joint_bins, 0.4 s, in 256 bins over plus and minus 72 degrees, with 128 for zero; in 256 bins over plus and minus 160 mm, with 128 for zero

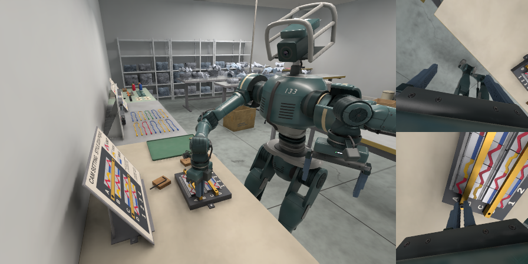R joints 65 2 -69 63 -122 95 120, 520 17 58, 0 0 -100, -91 -42 0, 9. L joints 136 90 -122 133 -80 100 -113, 297 349 232, 0 0 -100, 39 -92 0, 110. Torso joints 422. Base. Camera 839 555 574, -46 -80 -38, -86 50 0

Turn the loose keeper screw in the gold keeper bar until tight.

123 125 138 127 118 133 188 55 128 128 128 128 128 128 128 255 128 128 128 128
